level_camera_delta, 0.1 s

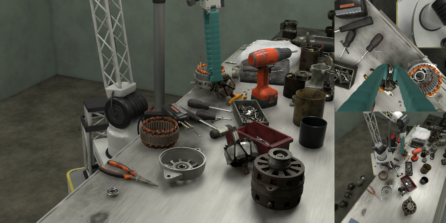R 186 612 1736, 10 99 1, -22 1 98, 16. Camera 715, 0 41 91, 100 0 0

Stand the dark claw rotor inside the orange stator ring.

R504496500510515506485
